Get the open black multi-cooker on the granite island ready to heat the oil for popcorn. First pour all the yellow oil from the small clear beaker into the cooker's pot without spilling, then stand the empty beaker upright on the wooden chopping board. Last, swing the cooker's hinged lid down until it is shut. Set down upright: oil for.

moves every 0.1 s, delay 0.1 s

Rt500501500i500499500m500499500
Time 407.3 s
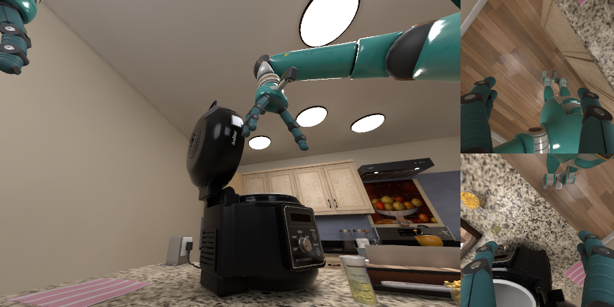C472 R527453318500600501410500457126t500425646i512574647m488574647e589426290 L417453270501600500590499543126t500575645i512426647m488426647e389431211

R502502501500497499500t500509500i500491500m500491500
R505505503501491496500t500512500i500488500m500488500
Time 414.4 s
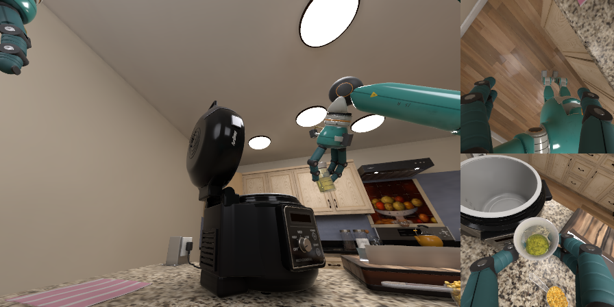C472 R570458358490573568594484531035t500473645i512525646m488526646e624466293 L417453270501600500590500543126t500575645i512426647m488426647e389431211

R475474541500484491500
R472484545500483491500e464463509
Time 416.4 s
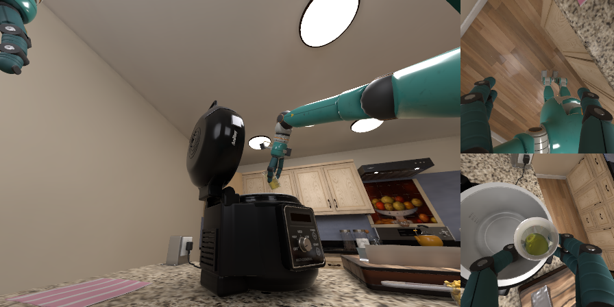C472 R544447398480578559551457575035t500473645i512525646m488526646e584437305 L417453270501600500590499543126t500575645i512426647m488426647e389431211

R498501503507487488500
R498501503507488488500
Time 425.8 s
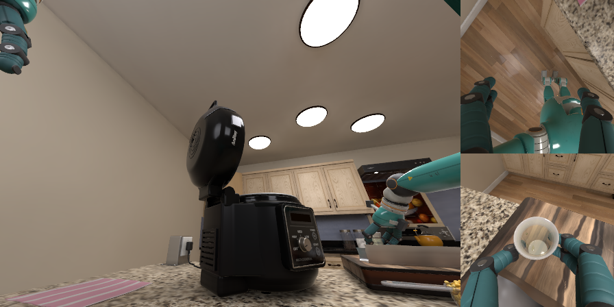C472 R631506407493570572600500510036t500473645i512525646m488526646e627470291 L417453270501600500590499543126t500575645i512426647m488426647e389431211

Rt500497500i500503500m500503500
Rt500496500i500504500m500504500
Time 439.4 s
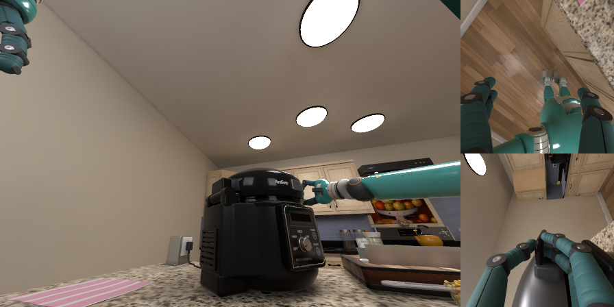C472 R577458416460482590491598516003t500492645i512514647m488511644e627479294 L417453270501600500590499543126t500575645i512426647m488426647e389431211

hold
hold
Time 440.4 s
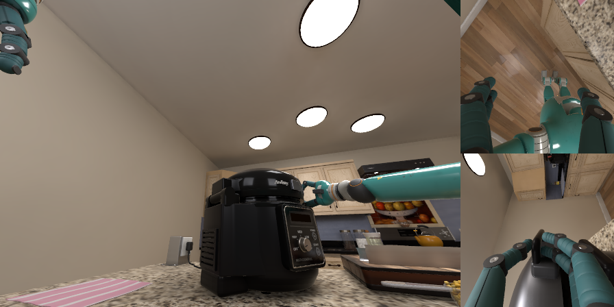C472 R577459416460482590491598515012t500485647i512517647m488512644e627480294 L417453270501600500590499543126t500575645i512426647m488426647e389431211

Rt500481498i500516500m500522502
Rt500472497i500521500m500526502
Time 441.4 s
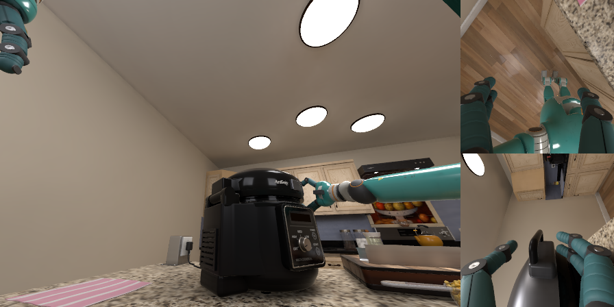C472 R577460416460483590491598515062t500459645i512538647m488539647e627480294 L417453270501600500590499543126t500575645i512426647m488426647e389431211

hold
R500500499
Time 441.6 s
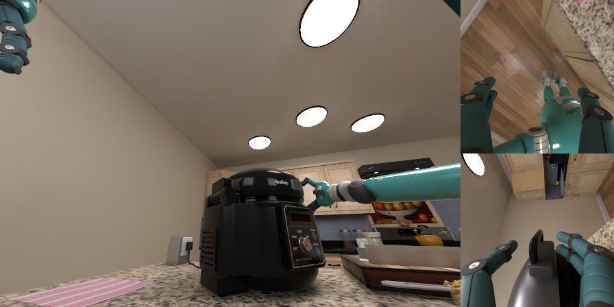C472 R577460416460483590491598515062t500460645i512538647m488539647e627480294 L417453270501600500590499543126t500575645i512426647m488426647e389431211

R503501496
R506501492
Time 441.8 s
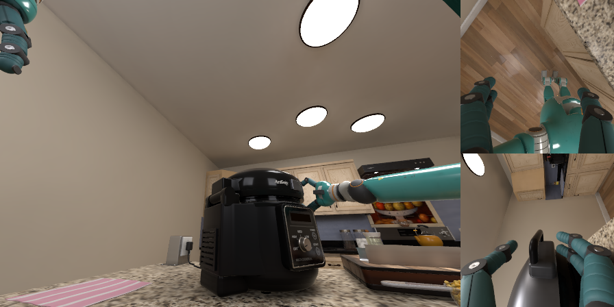C472 R577460415460483590491598515062t500460645i512538647m488539647e627480293 L417453270501600500590499543126t500575645i512426647m488426647e389431211

R513502483
R519501474
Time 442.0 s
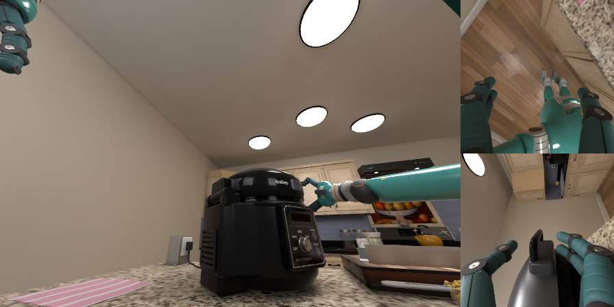C472 R578461414460483590491598515062t500460645i512538647m488539647e628480292 L417453270501600500590499543126t500575645i512426647m488426647e389431211

R524498468
R526492466
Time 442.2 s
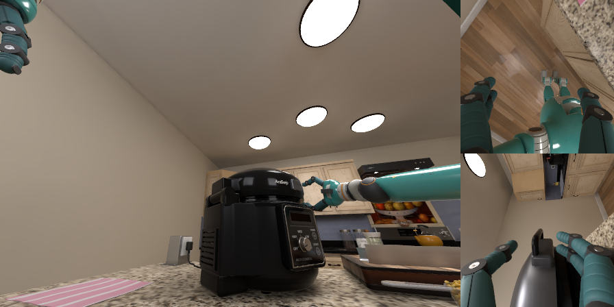C472 R582461408460483590491598515062t500460645i512538647m488539647e632481286 L417453270501600500590499543126t500575645i512426647m488426647e389431211

R526488468
R524485472
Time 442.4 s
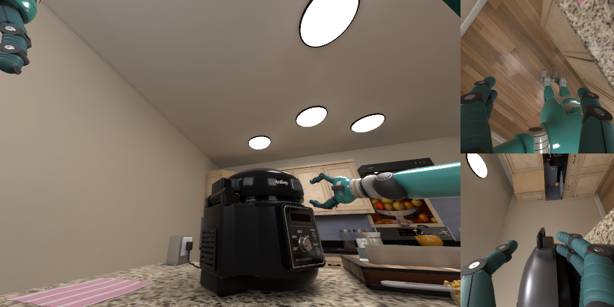C472 R588460401460483590491598515062t500460645i512538647m488539647e635482278 L417453270501600500590499543126t500575645i512426647m488426647e389431211

R519487479
R512491487
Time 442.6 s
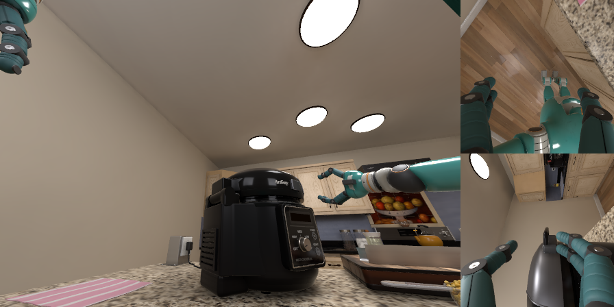C472 R593457395460483590491598515062t500460645i512538647m488539647e638481272 L417453270501600500590499543126t500575645i512426647m488426647e389431211

R506495494
hold
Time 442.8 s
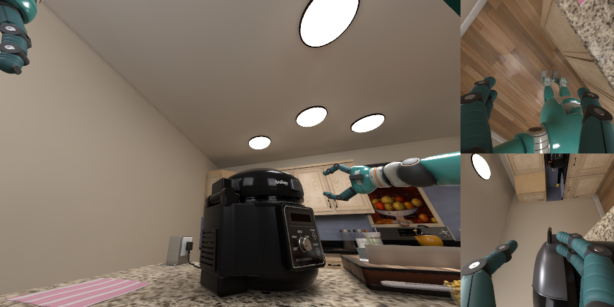C472 R596455392460483590491598515062t500460645i512538647m488539647e639481268 L417453270501600500590499543126t500575645i512426647m488426647e389431211

R500500500
hold
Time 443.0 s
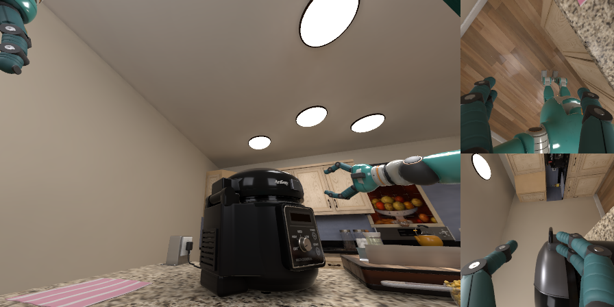C472 R596454391460483590491598515062t500460645i512538647m488539647e639481268 L417453270501600500590499543126t500575645i512426647m488426647e389431211

hold
R500500500
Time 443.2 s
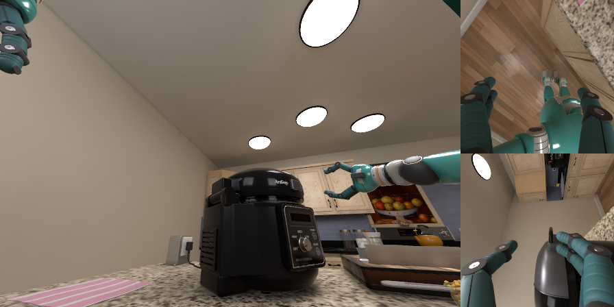C472 R596454391460483590491598515062t500460645i512538647m488539647e639481268 L417453270501600500590499543126t500575645i512426647m488426647e389431211

hold
hold
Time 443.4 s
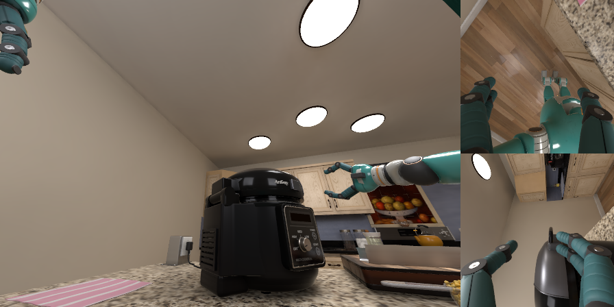C472 R596454391460483590491598515062t500460645i512538647m488539647e639481268 L417453270501600500590499543126t500575645i512426647m488426647e389431211

hold
hold
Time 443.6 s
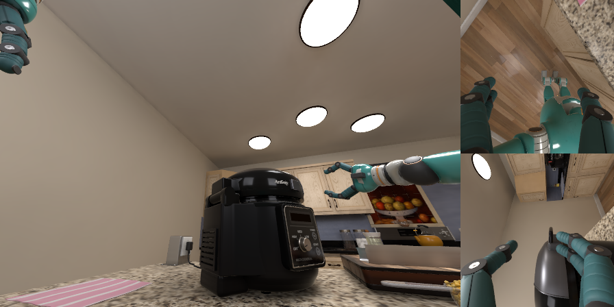C472 R596454391460483590491598515062t500460645i512538647m488539647e639481268 L417453270501600500590499543126t500575645i512426647m488426647e389431211

hold
hold
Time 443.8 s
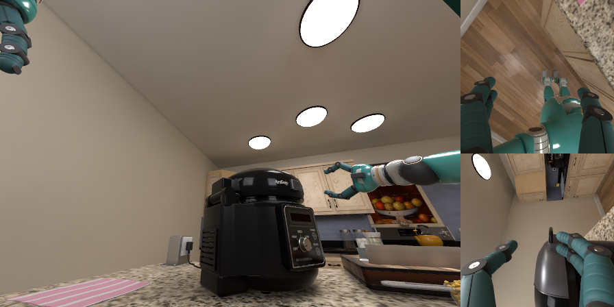C472 R596454391460483590491598515062t500460645i512538647m488539647e639481268 L417453270501600500590499543126t500575645i512426647m488426647e389431211

hold
hold
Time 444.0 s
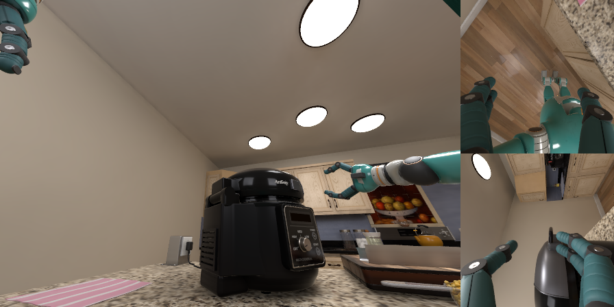C472 R596454391460483590491598515062t500460645i512538647m488539647e639481268 L417453270501600500590499543126t500575645i512426647m488426647e389431211

hold
hold
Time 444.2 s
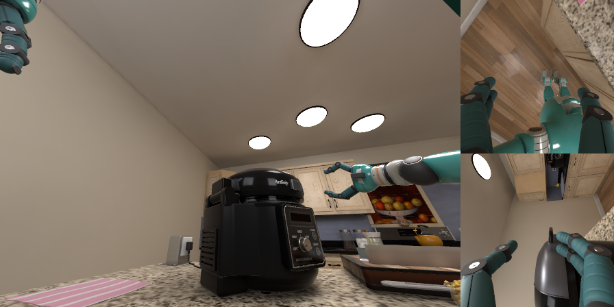C472 R596454391460483590491598515062t500460645i512538647m488539647e639481268 L417453270501600500590499543126t500575645i512426647m488426647e389431211

hold
hold
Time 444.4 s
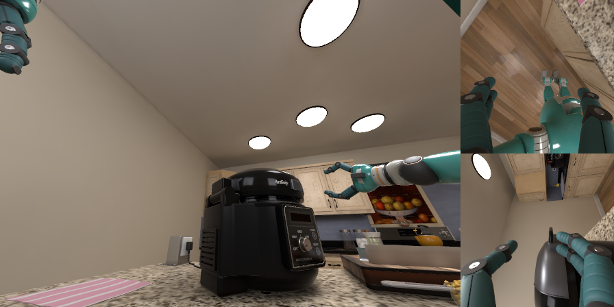C472 R596454391460483590491598515062t500460645i512538647m488539647e639481268 L417453270501600500590499543126t500575645i512426647m488426647e389431211

done
